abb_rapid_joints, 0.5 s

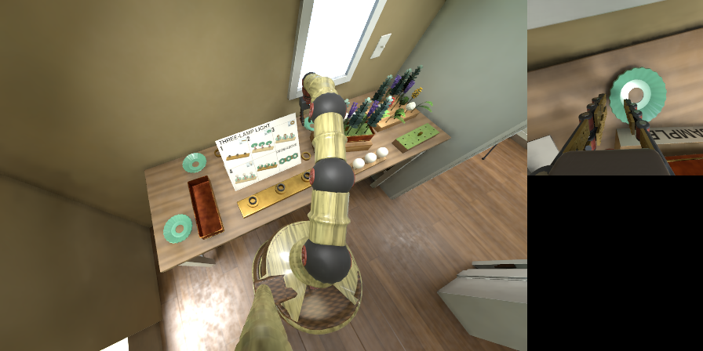R joints 17 61 10 47 -9 60 -13, 813 -272 65, 1 -14 -99, 0 -99 14, 34. Torso joints 241. Base. Camera 46 174 894, 46 -10 -88, -21 -98 0
MoveAbsJ [16.6,60.6,9.9,46.6,-8.9,59.8,-12.6], vmax, fine, tool0;
g_MoveTo 34.0;
Set_torso [241.2];
Set_base [0.0,0.0,0.0];

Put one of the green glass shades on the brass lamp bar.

MoveAbsJ [16.7,62.6,10.3,45.6,-9.0,58.5,-12.5], vmax, fine, tool0;
Set_base [0.3,0.0,0.0];
